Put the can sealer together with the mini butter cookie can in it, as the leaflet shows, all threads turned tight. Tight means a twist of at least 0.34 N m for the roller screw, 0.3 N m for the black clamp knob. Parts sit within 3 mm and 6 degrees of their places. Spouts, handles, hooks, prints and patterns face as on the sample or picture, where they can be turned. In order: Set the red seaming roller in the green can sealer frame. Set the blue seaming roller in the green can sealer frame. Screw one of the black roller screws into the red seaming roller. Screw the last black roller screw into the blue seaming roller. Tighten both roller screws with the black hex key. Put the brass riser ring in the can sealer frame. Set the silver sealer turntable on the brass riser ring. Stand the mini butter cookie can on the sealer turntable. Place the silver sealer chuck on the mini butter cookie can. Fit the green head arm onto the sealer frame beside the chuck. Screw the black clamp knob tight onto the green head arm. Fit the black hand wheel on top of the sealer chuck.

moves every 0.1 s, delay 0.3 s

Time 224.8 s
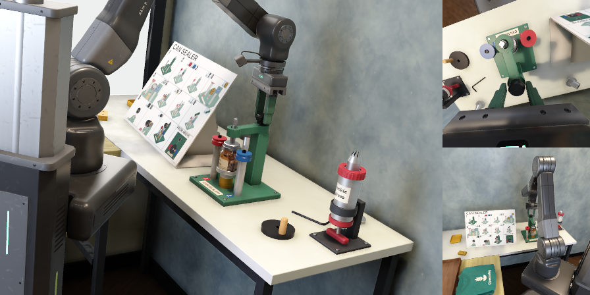C519 R544612639501600500452501588041e475496613

R499499500499441500500
R498499500500440500500
R498499499500440500500
R499499499499441500500
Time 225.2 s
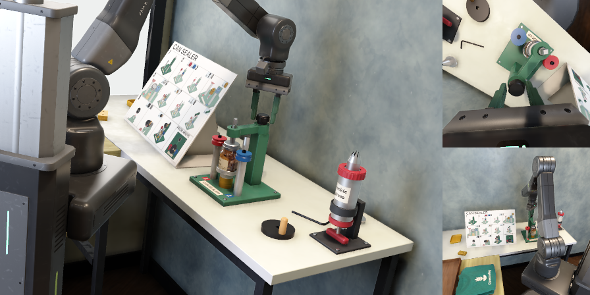C519 R544612640501600500402501518041e475496613

R499500500499445500460
R499500500500465500500
hold
hold
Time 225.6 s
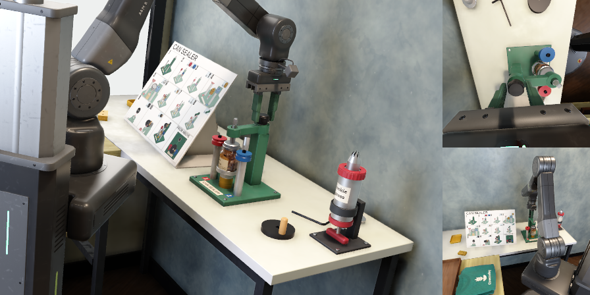C519 R544611639501600500425500434041e475496613

R499499499500500500500
hold
R499499499500504500500
R499499499500525499500
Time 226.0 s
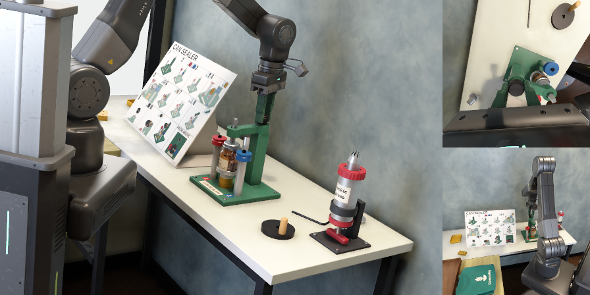C519 R544612640501600500448500414033e475496613

R499499500500547499500
R499499500501557500500
R499499500501559500500
R499499500501560499500
